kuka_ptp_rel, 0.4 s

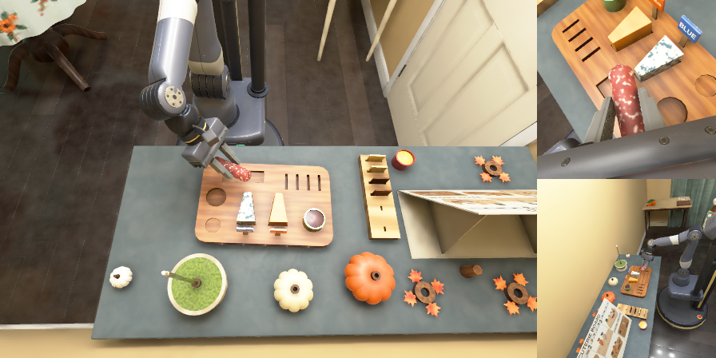R joints 6 2 103 37 66 -84, 413 90 119, 25 53 -81, 91 -42 1, 32. Torso joints 256. Base. Camera 724 166 734, -41 3 -91, 1 100 2

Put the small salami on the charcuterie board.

PTP_REL {A1 -1.66, A2 3.99, A3 -0.40, A4 0.75, A5 4.35, A6 -11.90}
GRIP(27.1)
